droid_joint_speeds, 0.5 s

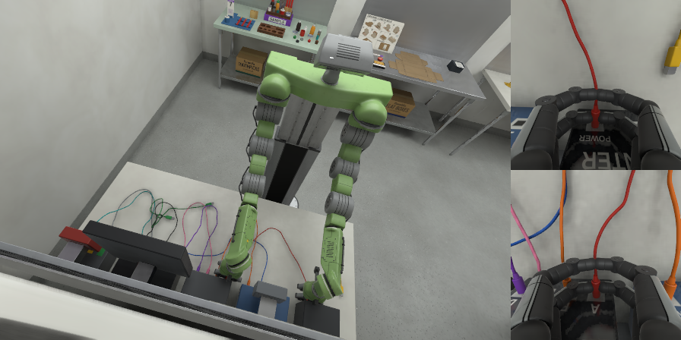R joints -4 51 3 41 135 117 55, 675 -181 32, 2 -11 -99, 2 99 -11, 0, tips 19 -6 129, 18 5 130, -18 10 129, -18 -10 129. L joints -3 46 24 22 145 109 58, 673 171 31, 2 0 -100, -2 100 0, 0, tips 18 5 129, 18 -4 129, -18 -11 129, -18 10 129. Torso joints 720. Base. Camera 893 -160 1124, -59 -3 -81, -23 96 14

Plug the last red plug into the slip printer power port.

[0.00, -0.27, 0.19, 0.26, -0.14, 0.25, -0.15, 1.00, 0.000, 0.000, 0.000, 0.000, 0.000, 0.000, 0.000, 0.000, 0.000, 0.000, 0.000, 0.000, 0.00, -0.33, 0.34, 0.13, -0.10, 0.19, -0.09, 1.00, 0.000, 0.000, 0.000, 0.000, 0.000, 0.000, 0.000, 0.000, 0.000, 0.000, 0.000, 0.000, 0.000, 0.003, 0.000, 0.000]
